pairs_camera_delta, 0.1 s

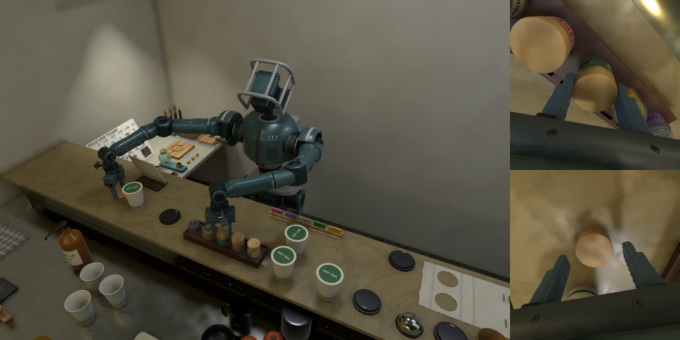R -650 101 1633, 3 81 59, 14 -59 80, 66. L -129 246 1345, 2 81 59, -100 5 -3, 48. Base. Camera 1063, -2 -81 -58

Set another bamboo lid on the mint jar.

R: position x=+1 y=+18 z=+12 | L: position x=+0 y=+1 z=+1 rotation rx=+0.1 ry=+0.3 rz=-0.3 grip=+15 | base forward=+0 left=+0 turn_left=+0.0
